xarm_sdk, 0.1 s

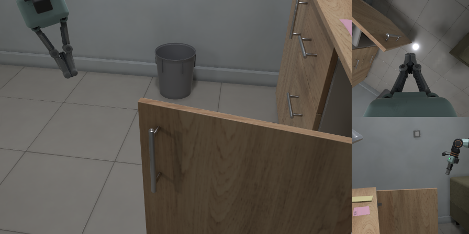R 212 -102 871, 31 -15 -94, -80 -58 -17, 0. Base. Camera 493 -650 1174, -13 81 -57, 99 16 0
arm.set_servo_cartesian([211.7, -102.5, 870.5, -169.5, -17.2, -57.2])
arm.set_gripper_position(0)
base.move(0.0, 0.0, 0.0)

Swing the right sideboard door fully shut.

arm.set_servo_cartesian([213.0, -102.3, 870.7, -169.5, -17.1, -57.2])
base.move(48.6, -13.6, -0.1)
